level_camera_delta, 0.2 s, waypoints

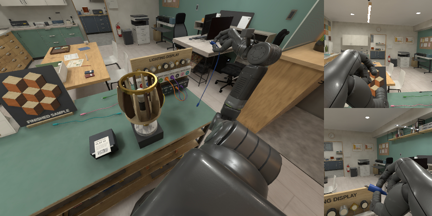R 244 154 582, -60 49 63, 27 -62 74, 1, tips 18 35 107, 18 56 109, 7 46 62, -10 44 56, -22 42 50. L -516 154 -31, 30 48 82, 55 62 -56, 15, tips 18 -26 107, 17 -68 108, 7 -44 74, -10 -41 66, -21 -39 60. Base. Head -44 45. Camera 607, 0 71 70, 100 0 0

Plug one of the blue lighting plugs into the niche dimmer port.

R504501500499500500499t501514492i503487492m500500500r500500500l500500500 L500501501500500500499t500500500i500500500m500500500l499500500 B500500500 E501500
